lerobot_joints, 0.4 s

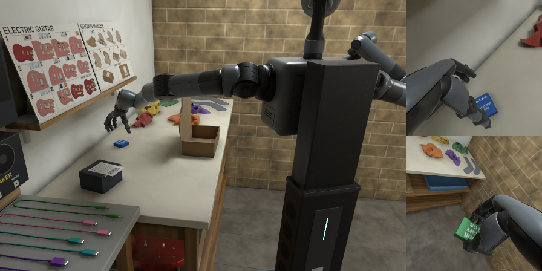R joints -14 68 44 135 85 -90 14, 419 -391 1187, -1 0 -100, 97 25 -1, 39, tips 16 16 123, 26 71 124, 6 71 124, -15 70 121. L joints 42 77 -63 58 74 -33 55, 616 677 930, 13 -13 -98, -68 -74 0, 90, tips 17 7 124, 28 -99 125, 6 -100 125, -17 -100 121. Torso joints 720. Base. Camera -880 595 1465, 91 -21 -37, -22 -97 2
{"right_j1.pos": -14.2, "right_j2.pos": 68.2, "right_j3.pos": 43.9, "right_j4.pos": 134.8, "right_j5.pos": 85.3, "right_j6.pos": -89.7, "right_j7.pos": 14.0, "right_grip.pos": 41, "right_thumb_x.pos": 16.5, "right_thumb_y.pos": 15.6, "right_thumb_z.pos": 123.5, "right_index_x.pos": 25.7, "right_index_y.pos": 71.1, "right_index_z.pos": 124.5, "right_middle_x.pos": 5.6, "right_middle_y.pos": 70.9, "right_middle_z.pos": 124.3, "right_ring_x.pos": -14.7, "right_ring_y.pos": 70.5, "right_ring_z.pos": 121.0, "left_j1.pos": 42.0, "left_j2.pos": 76.7, "left_j3.pos": -63.4, "left_j4.pos": 57.9, "left_j5.pos": 73.6, "left_j6.pos": -33.0, "left_j7.pos": 54.8, "left_grip.pos": 93, "left_thumb_x.pos": 16.5, "left_thumb_y.pos": 6.7, "left_thumb_z.pos": 123.7, "left_index_x.pos": 28.4, "left_index_y.pos": -99.3, "left_index_z.pos": 125.0, "left_middle_x.pos": 5.6, "left_middle_y.pos": -99.8, "left_middle_z.pos": 124.8, "left_ring_x.pos": -17.3, "left_ring_y.pos": -99.6, "left_ring_z.pos": 120.9, "t1.pos": 720.0, "forward.pos": 0.0, "left.pos": 0.0, "turn_left.pos": 0.0}

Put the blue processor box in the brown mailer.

{"right_j1.pos": -14.1, "right_j2.pos": 68.5, "right_j3.pos": 43.6, "right_j4.pos": 134.8, "right_j5.pos": 85.3, "right_j6.pos": -89.7, "right_j7.pos": 14.2, "right_grip.pos": 25, "right_thumb_x.pos": 16.6, "right_thumb_y.pos": 32.7, "right_thumb_z.pos": 120.6, "right_index_x.pos": 25.2, "right_index_y.pos": 62.5, "right_index_z.pos": 122.8, "right_middle_x.pos": 5.6, "right_middle_y.pos": 65.7, "right_middle_z.pos": 123.0, "right_ring_x.pos": -14.7, "right_ring_y.pos": 68.0, "right_ring_z.pos": 120.2, "left_j1.pos": 41.6, "left_j2.pos": 74.1, "left_j3.pos": -63.8, "left_j4.pos": 55.1, "left_j5.pos": 72.5, "left_j6.pos": -31.7, "left_j7.pos": 54.9, "left_grip.pos": 89, "left_thumb_x.pos": 16.5, "left_thumb_y.pos": 3.7, "left_thumb_z.pos": 123.7, "left_index_x.pos": 28.4, "left_index_y.pos": -96.3, "left_index_z.pos": 125.0, "left_middle_x.pos": 5.6, "left_middle_y.pos": -96.3, "left_middle_z.pos": 124.8, "left_ring_x.pos": -17.3, "left_ring_y.pos": -95.6, "left_ring_z.pos": 120.9, "t1.pos": 719.9, "forward.pos": 0.0, "left.pos": 0.0, "turn_left.pos": 0.0}
